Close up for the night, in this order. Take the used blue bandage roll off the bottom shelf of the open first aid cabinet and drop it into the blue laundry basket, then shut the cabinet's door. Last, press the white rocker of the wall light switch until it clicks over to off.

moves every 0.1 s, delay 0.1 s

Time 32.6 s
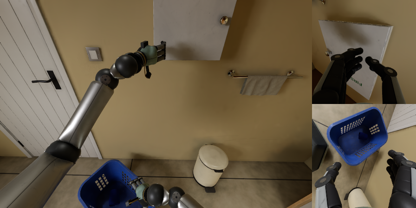C535 R479696321458585531462453579116t500432645i523566647m500566647r477566647e576642252 L504535409548492587412500548006t500512645i523489647m500489647r477489647e426595310

L440505517500491499500
L439506520500490499500
L440506520500490499500
L442507520499490499500
L441507521499490499500
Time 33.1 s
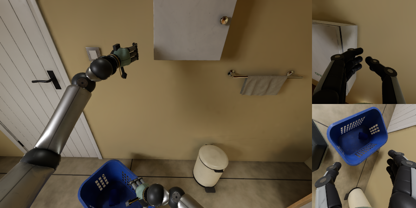C535 R479696321458585531462453579116t500432645i523566647m500566647r477566647e576642252 L470539419532492595405502532006t500512645i523489647m500489647r477489647e412597305

L442507521499490499500
L443507521499490499500
L441506521499490498500
L441507519499490498500
L443507518499490499500
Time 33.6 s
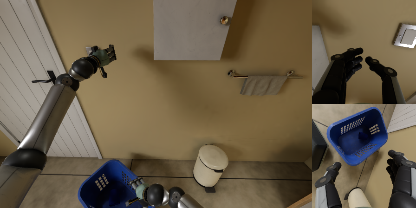C535 R479696321458585531462453579116t500432645i523566647m500566647r477566647e576642252 L437543432513493599401505514006t500512645i523489647m500489647r477489647e404594302

L442507518498490499500
L450506515499491498500
L457506511499492498500
L469503507499494499500
L480501504
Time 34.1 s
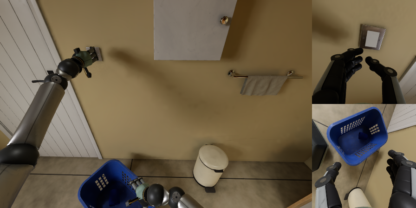C535 R479696320458585531462453579116t500432645i523566647m500566647r477566647e576642251 L407548441497495600400508497006t500512645i523489647m500489647r477489647e401589302

L491500501500498500500
hold
hold
hold
hold
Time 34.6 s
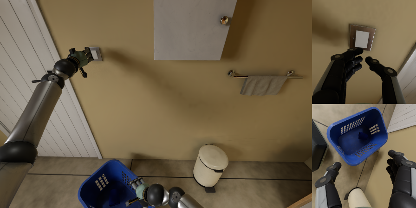C535 R479696320458585531462453579116t500432645i523566647m500566647r477566647e576642251 L401548442493496600401508493006t500512645i523489647m500489647r477489647e401588302

L503498499
hold
L503498498
hold
hold
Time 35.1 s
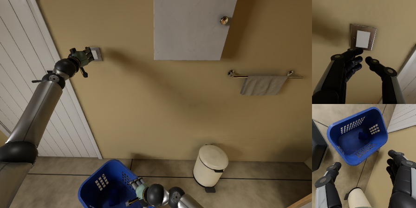C535 R479696320458585531462453580116t500432645i523566647m500566647r477566647e576642251 L402548442493496600401508493006t500512645i523489647m500489647r477489647e401588302

hold
Lt500499500
Lt500491500i500503502m500501503r500503502
Lt500471497i500501507m500496507r500501506
Lt500454487i500500508m500497508r500503507
Lt500455484i500503505m500503505r500502505
Li500503502r500503502
